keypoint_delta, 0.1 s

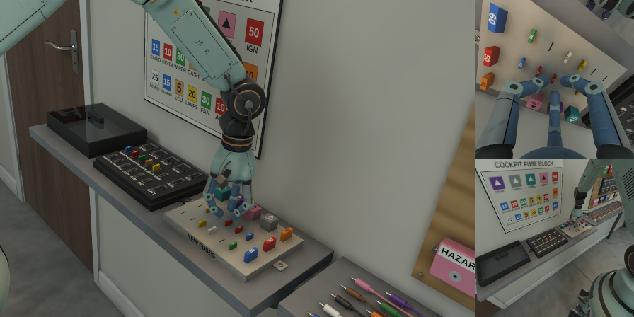R 35 497 762, 0 100 0, -70 0 71, 22, tips 0 -19 147, 16 9 147, -16 9 146. Base. Camera 552, 5 44 90, 99 -11 0

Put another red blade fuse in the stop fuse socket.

R500503500500500500500500500t500500500i500500500m500501500 B500500500
